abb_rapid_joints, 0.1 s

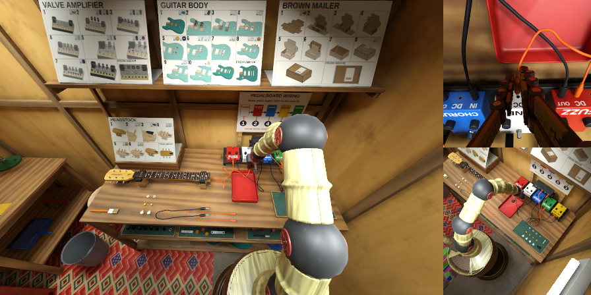R joints 7 22 27 98 0 10 -1, 676 -83 77, 38 -5 -92, 12 99 0, 9. Torso joints 246. Base. Camera 60 182 900, 70 -8 -71, -11 -99 0
MoveAbsJ [7.4,22.1,27.0,98.0,0.2,10.0,-0.8], vmax, fine, tool0;
g_MoveTo 9.1;
Set_torso [246.4];
Set_base [0.0,0.0,0.0];

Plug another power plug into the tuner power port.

MoveAbsJ [7.3,23.3,27.1,97.0,-0.7,9.6,0.4], vmax, fine, tool0;
g_MoveTo 0.4;
